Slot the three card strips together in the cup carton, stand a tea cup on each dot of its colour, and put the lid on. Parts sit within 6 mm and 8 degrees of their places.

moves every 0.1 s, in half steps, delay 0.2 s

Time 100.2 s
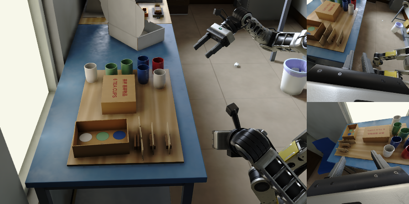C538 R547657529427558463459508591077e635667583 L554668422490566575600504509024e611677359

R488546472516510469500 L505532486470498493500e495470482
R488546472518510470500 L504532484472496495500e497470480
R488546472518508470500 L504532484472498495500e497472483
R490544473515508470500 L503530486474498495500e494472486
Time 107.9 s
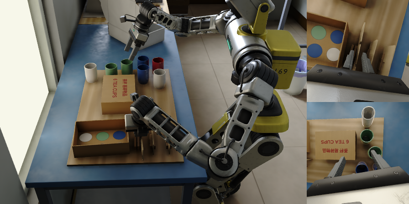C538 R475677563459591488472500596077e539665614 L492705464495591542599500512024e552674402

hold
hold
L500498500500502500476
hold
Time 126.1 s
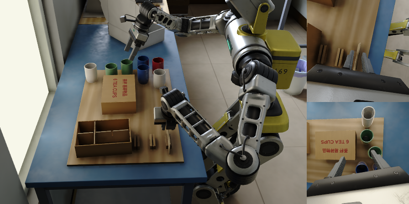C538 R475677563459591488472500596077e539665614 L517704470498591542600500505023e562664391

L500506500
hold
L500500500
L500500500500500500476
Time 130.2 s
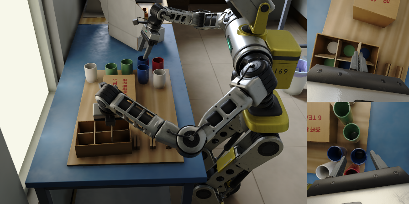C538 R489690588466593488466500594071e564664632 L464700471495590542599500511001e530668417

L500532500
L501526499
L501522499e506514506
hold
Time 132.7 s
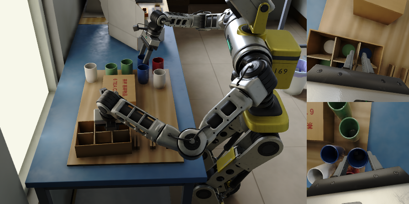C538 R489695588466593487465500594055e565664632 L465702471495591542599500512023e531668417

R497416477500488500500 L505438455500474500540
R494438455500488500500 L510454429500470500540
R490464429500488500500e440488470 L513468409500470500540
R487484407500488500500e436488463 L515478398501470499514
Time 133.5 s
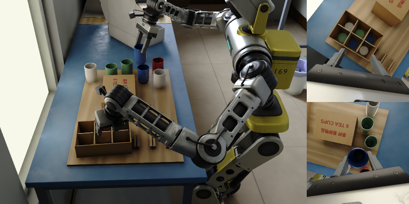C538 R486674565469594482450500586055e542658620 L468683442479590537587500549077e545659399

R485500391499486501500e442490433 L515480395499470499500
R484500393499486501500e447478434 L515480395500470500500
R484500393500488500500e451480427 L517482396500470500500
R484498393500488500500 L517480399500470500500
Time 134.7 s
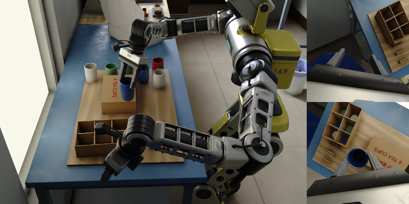C538 R476674496476594475428500569055e517649568 L476674396465590524555500583077e563647386

R487508410500490500500
R490520435499492501500
R494532461
R495534482
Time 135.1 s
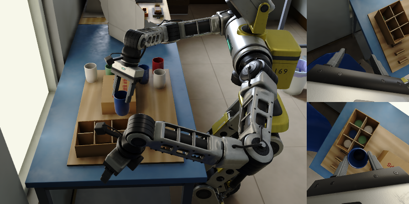C538 R473676475478594473422500563055e519644550 L476674396465591524555500583077e563647387

R498526493500498500500
hold
R500504503
hold
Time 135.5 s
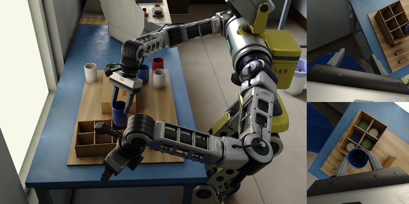C538 R472682471477593472421499562055e520646548 L476674396465591524555500583077e563647387

hold
R500504500
R499512501
R499528504499502499500
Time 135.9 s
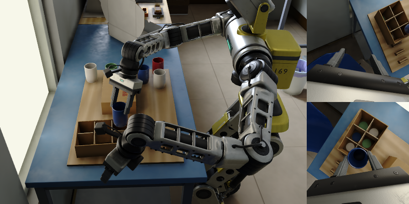C538 R472682472477593472421499562055e520647548 L476674396465590524555500583077e563647387

R499540504
R501550501e506534503
R501550499
R501544499
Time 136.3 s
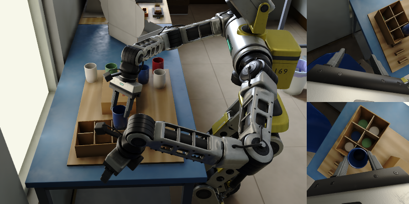C538 R472689472478593472422500562055e520652549 L476674396465591524555500583077e563647387

R499532501
R499520501
R500512500500500500510
R501506499500500500508
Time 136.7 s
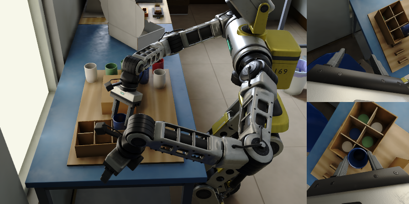C538 R472697472478593472422500562055e521655549 L476674396465591524555500583077e563647387

R500502500 L500502503
R500490500 L503502514500502500500
R499478501 L506502531500506500500
R497462509499504501500 L512504559500510500500
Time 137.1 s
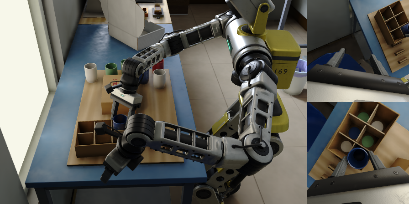C538 R472698472478593472422500562063e521656549 L476675396465590524555500583077e564647386

R493454521499508501514 L517508583499514499500
R485460547500514503500 L520510597499516499500
R477472573500520503500 L522510604500518500500
R470484591497522503500 L522510607500518500500
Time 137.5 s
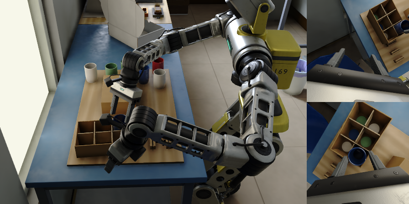C538 R471690475476593472424500565077e519652554 L479676410467591526562500578077e565648386

R468492600497522503500 L522508607500518500500
R466498604500524503500 L520510606500518500500
R468498602500524503500e505514569 L520510606500518500500
R468498602499522504500 L523510606500518500500
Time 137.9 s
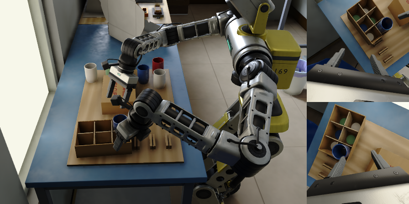C538 R465687495469592475436499577077e518654570 L483678433471591529572501570077e560652388

R466498604499522504500 L523508606500518500500
R466496604497524503500 L523510606499518499500
R468496602497524503500 L520510606499518499500
R469496604499522504500 L520510606501518499500
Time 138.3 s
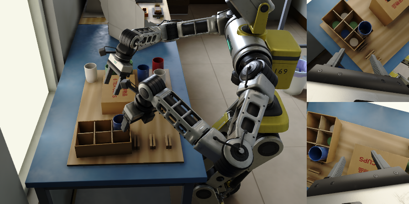C538 R458687517463591480450498587077e521656585 L488680455475591532580501560077e550659395

R468496605500522503500 L523510606501518499500
R468496605500524503500 L523510606500518500500
R466498604499524504500 L522510604500518500500
R466498604499522504500 L523510606500518500500
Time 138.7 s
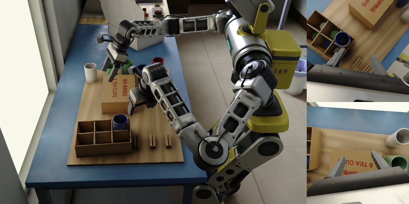C538 R451686539458590486465498594077e525655597 L493682478480591535587500549077e538665407

R469498604499522504500 L523510606499518499500
R469496604499524504500 L522510604499518499500e452518587
R469496604497524503500 L520508606500518500500
R469496598497522503500 L522510604500518500500
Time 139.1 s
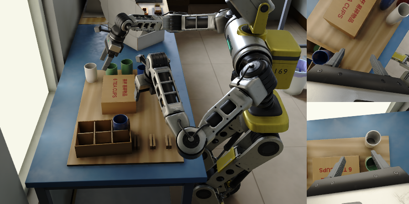C538 R445685562453588493482499598077e529655605 L498684501485592537593501537077e526669424

R472496590499520504500 L522510604500518500500
R479496568500514503500 L523510606500518500500
R488498544501510501500 L522508604500518500500
R495498520 L522510604500518500500
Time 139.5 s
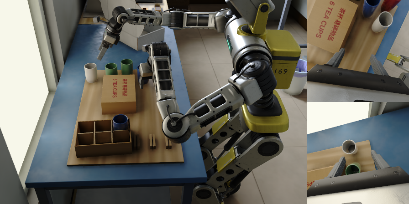C538 R438684582451587499498500600077e531653609 L502686523490592538597500524077e519670443

L522510604500518500500
R500500500 L523508600500518500500e499496588
L518506590501516501500
L515506568503512500500
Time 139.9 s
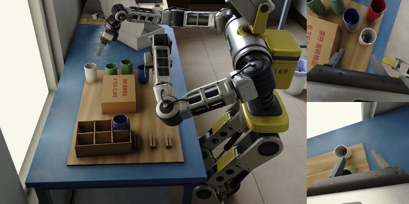C538 R437684586450587501501500600077e531653609 L507689545496592538599500510077e517668462

L509504542501506499500
L505502521500502500500
hold
hold
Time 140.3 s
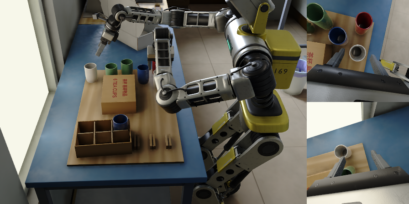C538 R437684586450587501501499600077e531653609 L510690558499592538600500503077e518667471

hold
hold
L499510499
L500524497
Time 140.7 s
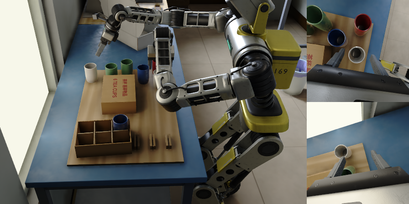C538 R437684586450587501501499600077e531653609 L510690559499592538600500503077e518667471

L500536497
L501538499
L500530500500502500500
L500518500
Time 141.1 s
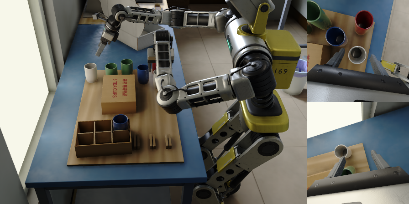C538 R437684586450587501501499600077e531653609 L510695558499592538600500503077e519670470

L500508500
hold
L500500500
L500500500500500500475
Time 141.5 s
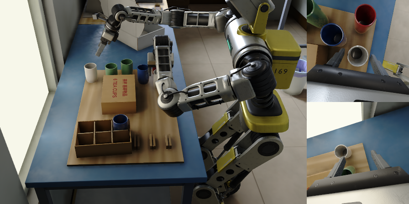C538 R437684586450587501501499600077e531653609 L510699558499592539600500502077e519671469

hold
hold
hold
L500494500
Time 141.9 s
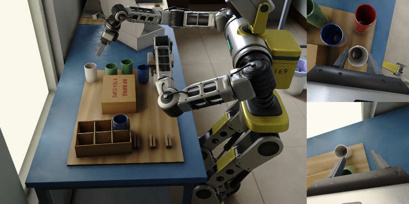C538 R437684586450587501501499600077e531653609 L510699558499592539600500502055e519671469

L500484500500498500500
L500462500500494500500
L500438500500490500500
L494422494500486500500
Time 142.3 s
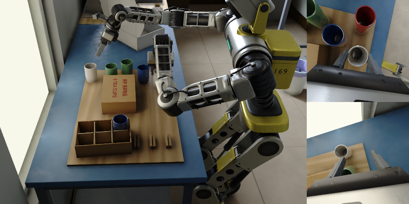C538 R437684586450587501501499600077e531653609 L510695558498592538600500504055e519669470

L486424483500482500500e487470502
L470442465500480500500e490482485
L454466444500480500500
L442484427500480500500
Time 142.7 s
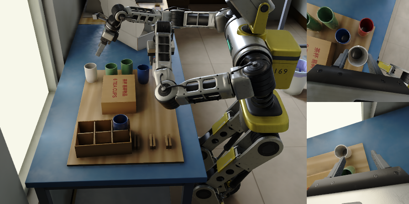C538 R437684586450587501501500600077e531653609 L507680554493592538599500517055e516663470

L435494418500480500500
L434500416500480500500
L434502416500480500500
L435500418500480500500
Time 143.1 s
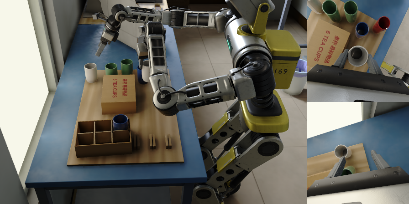C538 R437684586450587501501499600077e531653610 L493678538488592537595500531055e515663456

L434500416500478500500
L434500416500478500500e509502448
L434500416500480500500
L434500416500480500500
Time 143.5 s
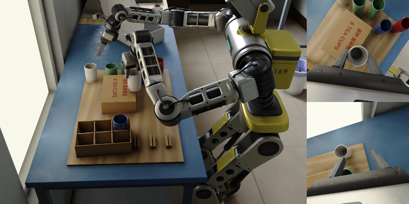C538 R437684586450587501501499600077e531653610 L479678520482592535589500545055e516662444

L434498416500480500500
L435498415500480500500
L435498415499478501500
R496502496 L434500416499478501500
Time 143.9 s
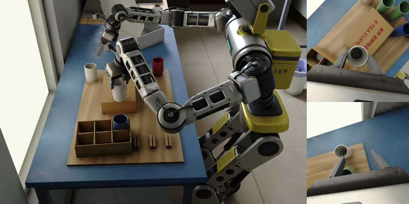C538 R437684586450587501501499600077e531653610 L465678502478592532582499558055e517661435

R493504487 L434500416500480500500
R485508472 L434500416500480500500
R474512455499500501500 L435498415499480501500
R468516444 L442504425499480501500
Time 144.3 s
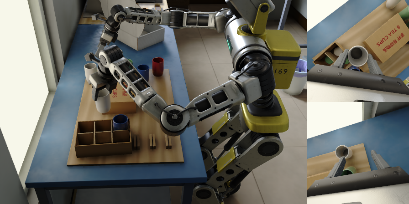C538 R436685583450587501501500600077e529653607 L451678484474592528572499570055e518657430

R467518443 L452510437501484501500
R471516450 L467516457500490500500
R480510464 L481516476499494501500
R491504480 L493512493
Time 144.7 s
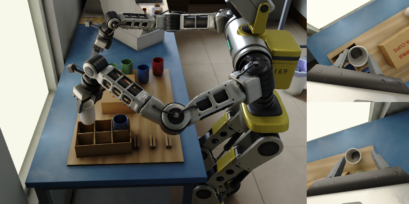C538 R429689571450587500501500600077e523652596 L440680470470592525563499577055e518655428

R496502493
hold
R500500500
hold
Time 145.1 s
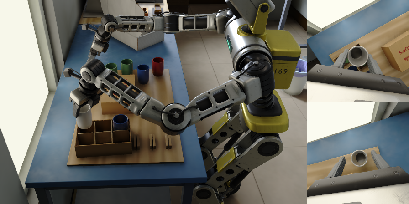C538 R427689569450586500501500600077e522652593 L439682469469592524562500578055e518655428

R501502501 L501502501
R500508500 L501508501
R500514500 L501520499
R503520500 L501534499e504520501
R503524500 L500546500e507528504
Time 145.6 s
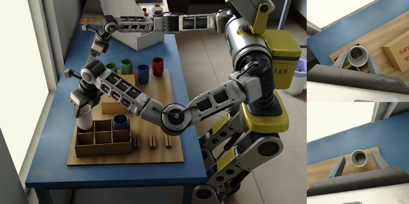C538 R427691569450586500501500600077e522653593 L440684470469592524562500578055e519656428

R501526501 L500550500
R500526500 L500546500
R500520500 L500538500
R500514500 L500526500
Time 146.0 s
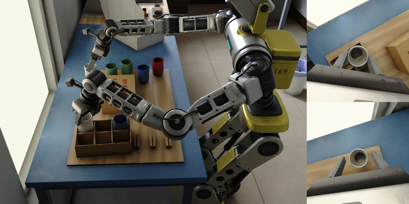C538 R428696569450586500501500600077e523655593 L440694469469592524562500578055e520661428

R500508500 L500514500
R500504500 L500506500
hold
R500502500500500500474 L500504500501500499510
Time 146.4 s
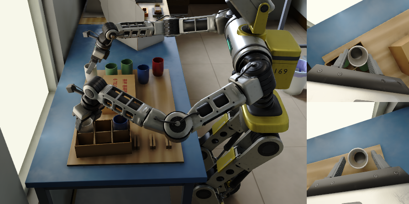C538 R428698569450586500501500600077e523656593 L440698470469592524562500578055e521663428

L500504500501500499508
R500500500
hold
R500498500 L501498499
R500488500 L501490499
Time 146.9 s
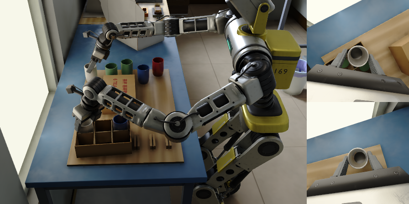C538 R428698569450586500501500600056e523656593 L440698470470592525562500578063e521663429

R500472500500496500500 L501478499
R499442499500492500500 L508460494500502500500
R500418497500488500500 L518448484500506500514
R504406490500484500500 L536450463500510500500
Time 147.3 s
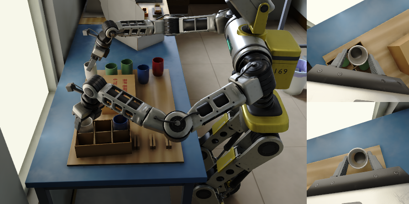C538 R428693569450587499498500600056e523653594 L440694469470592525563500578063e521661427

R510412481500482500500 L554458444501512501500
R516434457500480500500 L568468432501512501500
R527458432500480500500 L574474427501512501500
R535482412500480500500 L577478424501514501500
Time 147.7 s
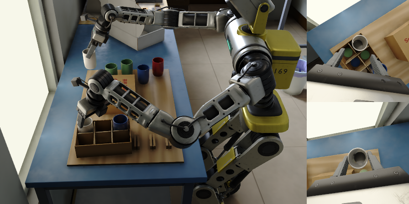C538 R430675564450587492485500599056e522646594 L451684459471592527569500573077e528660415

R541494400500480500500e494512480 L578478425503514500500
R544502395500478500500e494518475 L578478425503514500500
R542500396500478500500 L577478424503514500500
R542500396500480500500 L574478427500514500500
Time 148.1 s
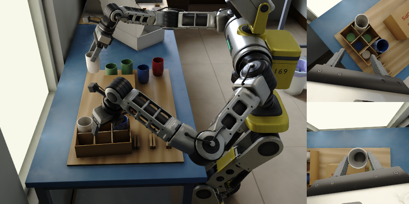C538 R438673544452586485470500595056e521648591 L467679443473591531575500566077e543658399

R542498396500480500500 L568478432500512500500
R544500395500480500500 L551484450501508499500
R544500395499480499500 L532490467503506500500
R542500396499480499500 L515496484
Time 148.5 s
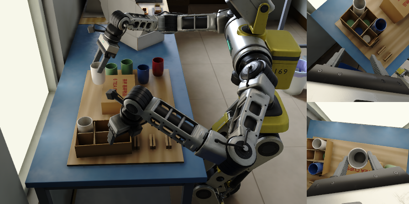C538 R447673521455586478456500590056e519649583 L481675429475591534580500559077e558651389

R542498396500480500500
R542498396500480500500
R544500397500480500500
R544500397500480500500
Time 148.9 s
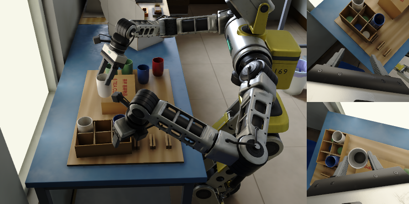C538 R456673499459587472443500582056e517648571 L483674427475590535582500558077e561650388

R544500397499478501500
R544500397499478501500
R542500399500480500500e513494423
R542502402500482500500
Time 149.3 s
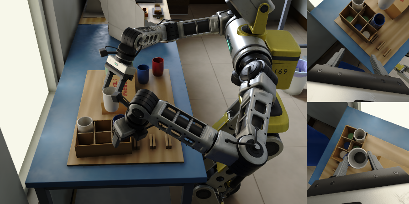C538 R465673477464587465431500572056e518646557 L483674427475590535581500558077e561650388

R538508409500482500500
R527510434500486500500
R518508459500492500500
R508504480
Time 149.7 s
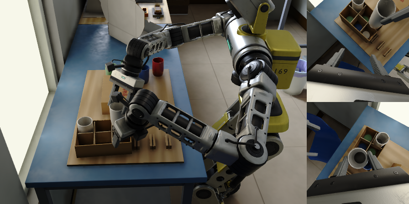C538 R473674458469587462423500563056e521645542 L483675427475590535581500558077e561650388

hold
hold
hold
hold
R500506500
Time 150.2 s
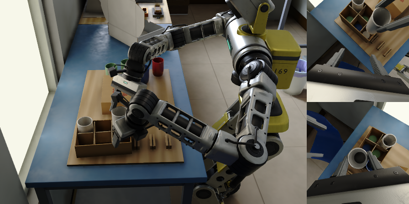C538 R474675456469587461422500562056e522644540 L483674427475590535581500558077e561650388

R500514500497498500500
R500528500
R500540500
R500550500
R500556500
